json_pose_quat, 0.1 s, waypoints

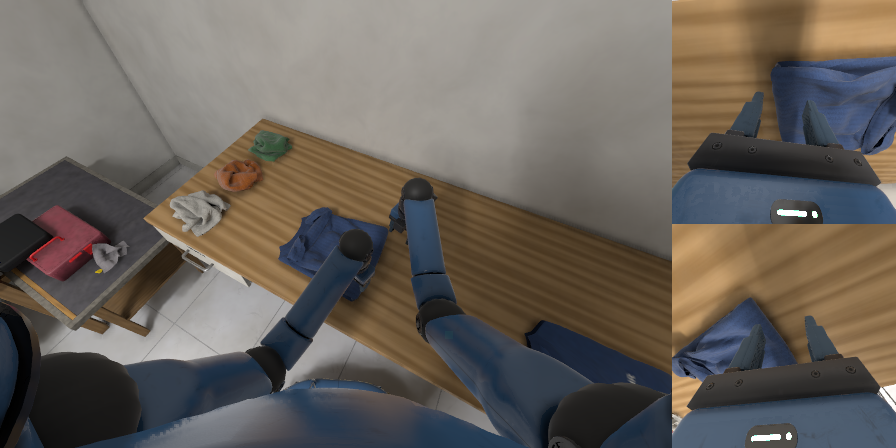R 605 -186 907, 9 -2 -100, -66 -75 -5, 57. L 437 -37 907, 8 -5 -100, 66 75 2, 56. Base. Head 3 54. Camera 103 2 1651, 58 3 -81, 5 -100 0
{"right": {"position": [0.605, -0.186, 0.907], "rotation": [0.007, -0.934, 0.354, -0.046], "gripper": 0.057}, "left": {"position": [0.437, -0.037, 0.907], "rotation": [0.049, 0.351, 0.935, -0.009], "gripper": 0.056}, "base": [0.000, 0.000, 0.000], "head": [0.051, 0.950]}

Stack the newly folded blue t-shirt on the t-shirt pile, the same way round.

{"right": {"position": [0.605, -0.185, 0.908], "rotation": [0.009, -0.934, 0.355, -0.046]}, "left": {"rotation": [0.049, 0.353, 0.934, -0.007]}, "base": [-0.002, -0.021, 0.046], "head": [0.050, 0.950]}
